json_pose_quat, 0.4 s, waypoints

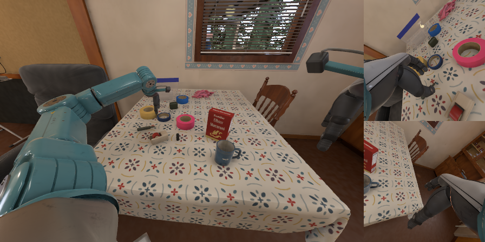R 581 23 310, 0 0 -100, 100 0 0, 96, tips 15 -12 123, 21 106 124, 4 106 125. L 479 625 166, 0 0 -100, -54 -84 0, 48, tips 15 -17 124, 24 -80 125, 7 -80 125. Camera 197 68 479, 54 64 -54, 77 -64 0
{"right": {"position": [0.581, 0.023, 0.310], "rotation": [0.000, -0.707, -0.708, 0.000], "gripper": 0.096, "thumb": [0.015, -0.012, 0.123], "index": [0.021, 0.106, 0.124], "middle": [0.004, 0.106, 0.125]}, "left": {"position": [0.479, 0.625, 0.166], "rotation": [0.000, 0.960, -0.280, 0.002], "gripper": 0.048, "thumb": [0.015, -0.017, 0.124], "index": [0.024, -0.080, 0.125], "middle": [0.007, -0.080, 0.125]}}

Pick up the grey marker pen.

{"left": {"position": [0.415, 0.699, 0.137], "rotation": [0.000, 0.984, -0.176, 0.002], "gripper": 0.045, "thumb": [0.015, -0.019, 0.124], "index": [0.024, -0.077, 0.125], "middle": [0.007, -0.077, 0.125]}}
